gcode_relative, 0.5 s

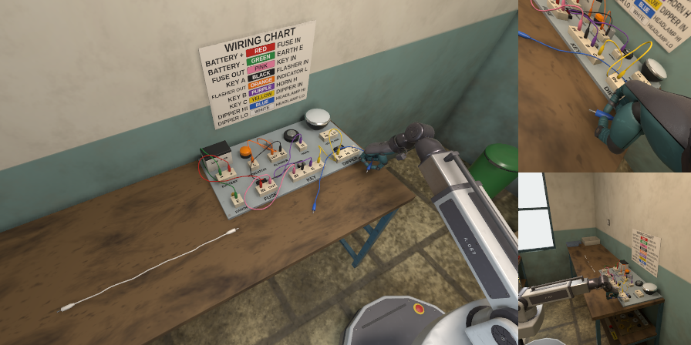R 664 -39 45, -12 5 -99, 87 48 -8, 0, tips 18 37 104, 19 58 104, 7 33 70, -8 29 64, -17 31 56. Base. Camera 187 615 841, 61 -23 -76, -38 -92 -3

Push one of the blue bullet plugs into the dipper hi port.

G91 G1 X28.1 Y2.4 Z65.5 A-23.2 B-13.3 C13.1 S0.0
M100 (thumb) 0.2 4.2 -1.9
M100 (index) 0.9 -3.0 -2.2
